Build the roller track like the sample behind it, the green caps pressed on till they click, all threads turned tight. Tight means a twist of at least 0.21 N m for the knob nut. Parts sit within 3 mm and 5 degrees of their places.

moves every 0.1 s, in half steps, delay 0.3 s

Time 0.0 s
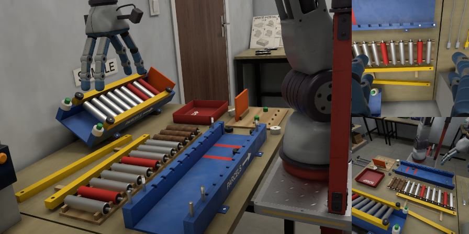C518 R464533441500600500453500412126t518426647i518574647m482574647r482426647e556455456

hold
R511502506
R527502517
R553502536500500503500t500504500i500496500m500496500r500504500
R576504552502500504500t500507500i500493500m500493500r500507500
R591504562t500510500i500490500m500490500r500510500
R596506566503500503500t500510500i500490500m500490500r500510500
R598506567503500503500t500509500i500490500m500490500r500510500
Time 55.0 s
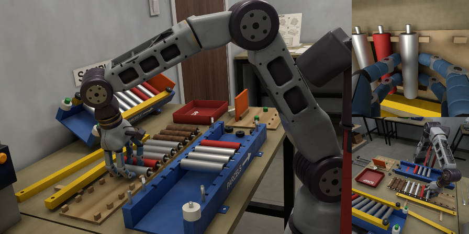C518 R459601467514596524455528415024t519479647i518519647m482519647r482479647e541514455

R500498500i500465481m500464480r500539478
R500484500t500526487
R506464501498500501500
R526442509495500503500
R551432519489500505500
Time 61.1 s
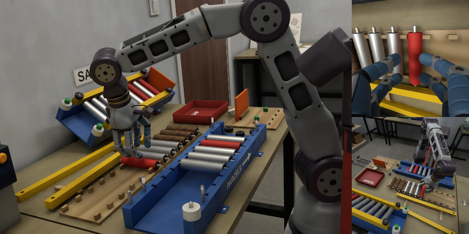C518 R464593477514596524455528415027t519478647i518522646m482522646r482478646e547511458

R500526500t500502500i500499500m500499500r500501500
R500518500t500505500i500496500m500495500r500504500
R500508500
R500504500t500500499i500499500m500500501r500501500
Rt500511496i500487495m500486495r500514495
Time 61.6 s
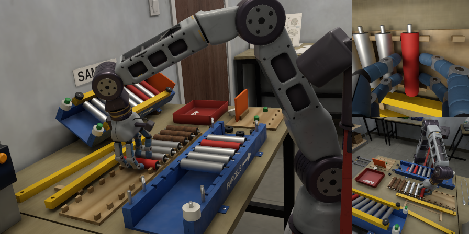C518 R464601477514596524455528415026t519479647i518521646m482521646r482478646e545512459

Rt500521491i500474488m500473487r500527488
Rt500527487i500466482m500465480r500535481
R500498500
R500484500m500467482r500534482
R506464501t500525488
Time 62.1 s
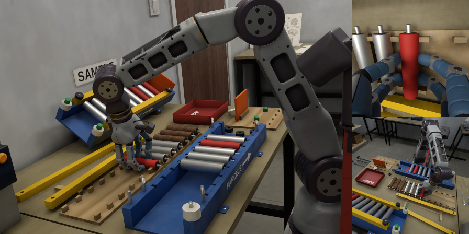C518 R464601477514596524455528415021t519481646i518518645m482518646r482481646e545512459

R526444509495500503500m500466482
R551434519490500507500
R575438529486500507500
R589452532482500510500
R597468536480500509500
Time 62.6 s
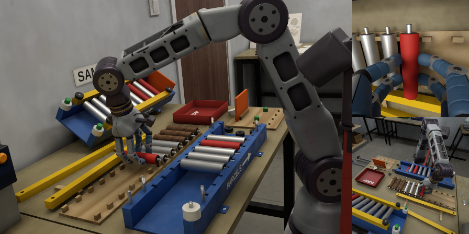C518 R468594478513597522455525414020t519482646i518518645m482518646r482481646e554509459

R601478538480500509500
R601486538480500509500
R602490537479500512500
R603496539481500511500
R603500539480500509500
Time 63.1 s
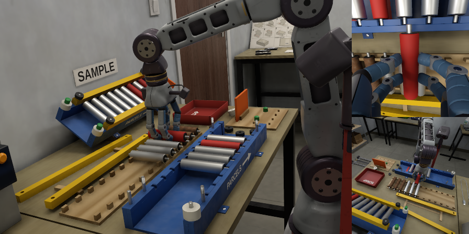C518 R491584487504600505453507412020t519482646i518518645m482518646r482481646e580505458

R602504537480500509500
R601508538480500509500
R597514536482500510500
R587522533484500508500
R563526522487500506500
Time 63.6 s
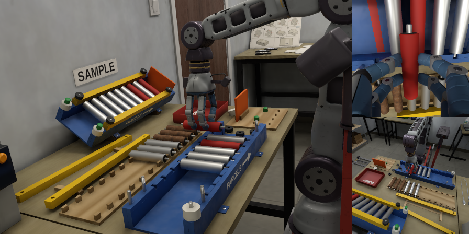C518 R517584495494599486454485413020t519482646i518518645m482518646r482481646e596505448

R537524516492500503500
R514516507
hold
R500500500
hold
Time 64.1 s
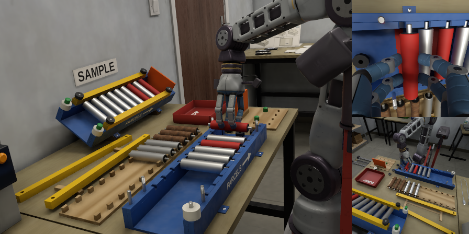C518 R533589501488596475455472415020t519482646i518518645m482518646r482481646e595506443

R500500500
R500510500
R500520500500498500500
R500522500
R498520501
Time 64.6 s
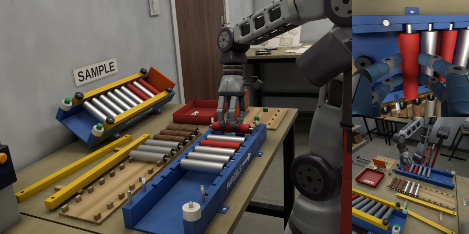C518 R533590501488596475455473415020t519482646i518518645m482518646r482481646e595506443

R500516500
R500512500t500519492i500474489m500473488r500527488
R500506500t500507498i500491497m500490497r500510497
Rt500499500i500500501m500500501r500500501
Ri500501500m500501500r500499500
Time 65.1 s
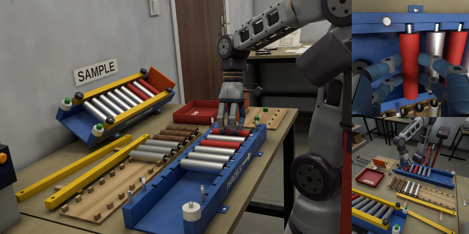C518 R533595501488596475456473415020t519481646i518518645m482518646r482481646e594506445

hold
Rt500500499i500500499m500500499r500500499
hold
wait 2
Rm500499499
hold
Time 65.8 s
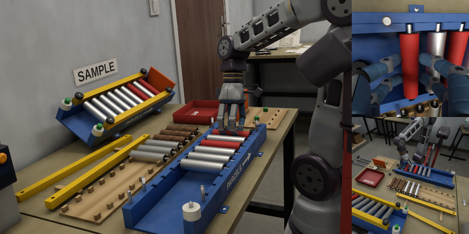C518 R533596501488596475456473415026t519479646i518521646m482521646r482479646e594506445

R500498500t500501500
R500484500
R500466500m500499500
R498448501
R493442497502500499500t500499500i500501500m500501500
R468454492507500496500t500499501i500501501m500502501r500499501
R441472484512500492500m500501501
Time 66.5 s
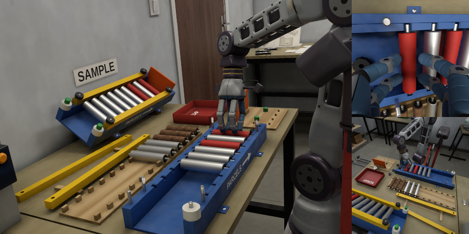C518 R533590501488596475455473415025t519480646i518520645m482520646r482479646e595506443

R415490478518500490500t500499501i500501501m500501501
R401500475522500490500
R396508474524500489500
R394512472524500489500
R394514472522500490500
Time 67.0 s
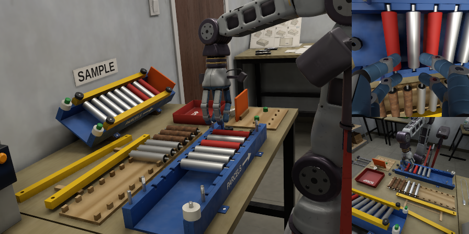C518 R518583498495599487454487412028t519478647i518522647m482522647r482478647e595505449

R396516474522500490500
R396518474522500490500
R396520474522500490500
R400520473522500490500
R409520477520500491500
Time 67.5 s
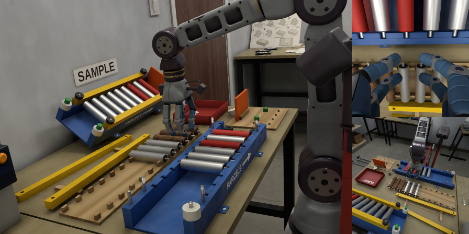C518 R491587492506599508454510412028t519478647i518522647m482522647r482478647e576505460

R430516482514500493500
R453510488509500496500
R477504494506500498500
hold
hold
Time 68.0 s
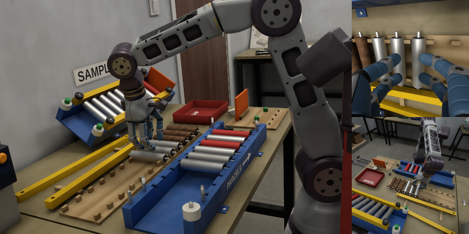C518 R471591487514596523456527415028t519478647i518522647m482522647r482478647e554509461

hold
hold
R499514503
R498528504
R497536502
R498534501
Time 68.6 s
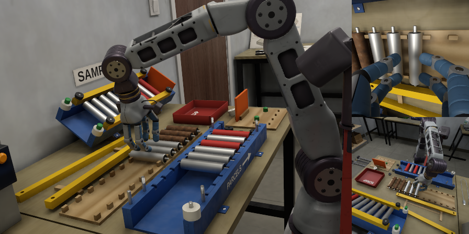C518 R470591487514596524456528415028t519478647i518522647m482522647r482478647e553510461

R500532500
R500526500t500502500i500498500m500498500r500502500
R500518500t500506500i500495500m500495500r500505500
R500510500t500503500i500498500m500498500r500503500
Rt500508497i500489496m500489496r500512496
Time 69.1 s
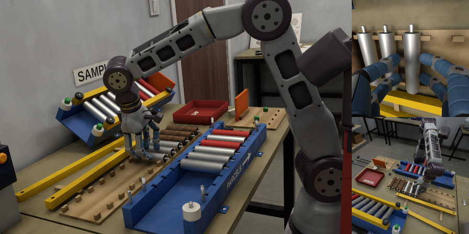C518 R470600487514596524456528415028t519478647i518522647m482522647r482478647e550510461

Rt500518492i500476489m500476489r500525489
Rt500523489i500469484m500469484r500532483
Ri500471486m500470486r500531485
R499498498i500469485m500469485r500532484
R501482497t500523489i500468484m500468484
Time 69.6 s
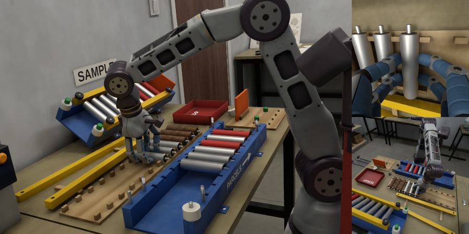C518 R470601487514596524456528415021t519481646i518518646m482518646r482481646e550511461

R506462491m500467483r500533483
R520440472
R537432451
R552438431
R561456418
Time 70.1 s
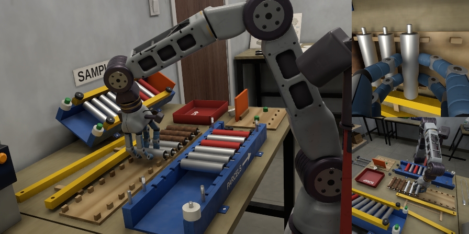C518 R471595485514596524456528415020t519482646i518518646m482518646r482482646e553509460

R563472411
R567482409499502498500
R567492409
R567500409
R563512411
